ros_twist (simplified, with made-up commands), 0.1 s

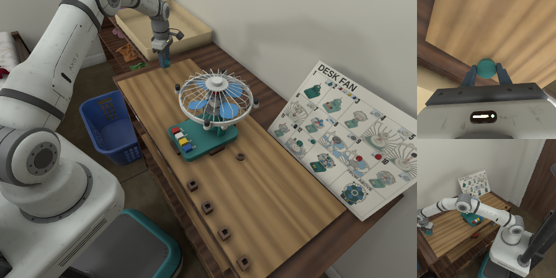R 719 243 69, 0 0 -100, -95 -31 0, 45. Base. Camera 54 -438 674, 53 34 -78, 57 -82 3

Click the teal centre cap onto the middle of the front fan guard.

twist: {linear: {x: -0.032, y: -0.074, z: 0.205}, angular: {x: 0.00, y: 0.00, z: 0.00}}
gripper: {position: 0.035}
cmd_vel: {linear: {x: 0.000, y: 0.000}, angular: {z: 0.00}}
